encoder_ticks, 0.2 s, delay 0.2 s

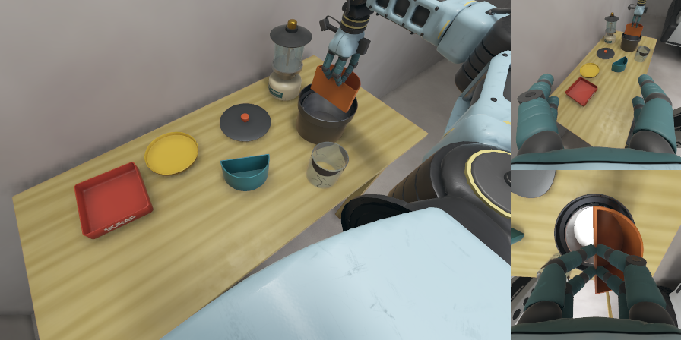R joints 92 79 -94 73 -89 88 -101, 451 -558 206, 0 0 -100, 10 -100 0, 0, tips 19 -6 130, 19 7 130, -19 6 131, -19 -7 131. L joints -7 58 55 129 -58 89 -115, 350 278 450, 45 -76 -47, -87 -49 -5, 112, tips 19 66 131, 19 -66 131, -19 -66 131, -19 66 131. Torso joints 767. Base. Head -35 58. Camera 109 -40 632, 43 -30 -85, -57 -82 0
3094,2945,982,2881,1034,3055,896,0,19,-6,130,19,7,130,-19,6,131,-19,-7,131,1965,2707,2675,3521,1389,3058,741,112,19,66,131,19,-66,131,-19,-66,131,-19,66,131,767,0,0,2048,1650,2707

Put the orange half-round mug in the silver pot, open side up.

3082,2958,971,2929,996,3028,934,0,19,9,122,19,-22,111,-19,-24,110,-19,23,110,1965,2706,2675,3521,1389,3059,741,112,19,66,131,19,-66,131,-19,-66,131,-19,66,131,767,0,0,2048,1651,2707
